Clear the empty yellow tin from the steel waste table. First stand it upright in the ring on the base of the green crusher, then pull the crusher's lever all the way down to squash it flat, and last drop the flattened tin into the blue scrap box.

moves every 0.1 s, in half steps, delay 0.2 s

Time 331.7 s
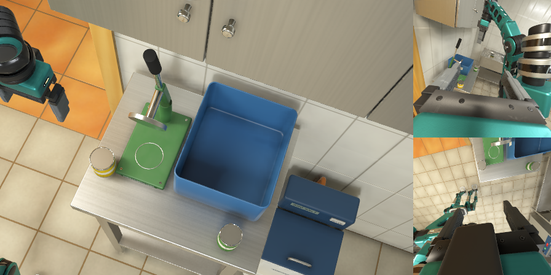C567 R439698345500600500594500466094e381678317 L337691361598509480481489402094e272752401

hold
R512500499498496498500
R528502497493490495500
R556504495486480488500
R586506492478468481500
R605508490473462477500e558512517
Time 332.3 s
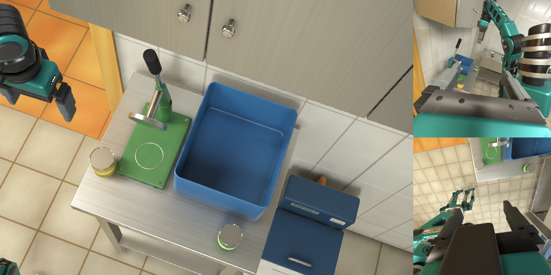C567 R443698345503600496596496472094e383678317 L337691361598509480481489402094e272752401

R614508491471458475500e558514515
R617508486469458474500e550516518
R617512484467460474500e541518521
R614516480462464472500e529518521
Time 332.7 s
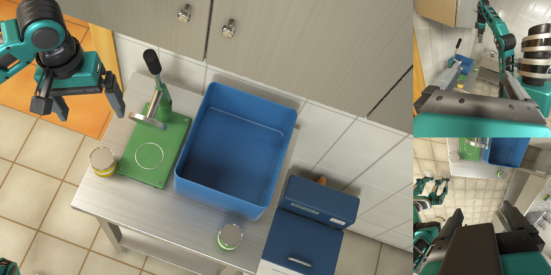C567 R467699343524595480597476504094e395681321 L337691361598509480481489402094e272752401

R612518477460466470500
R609522471460468470500
R609526467458472469500
R604530463456476467500e505520528
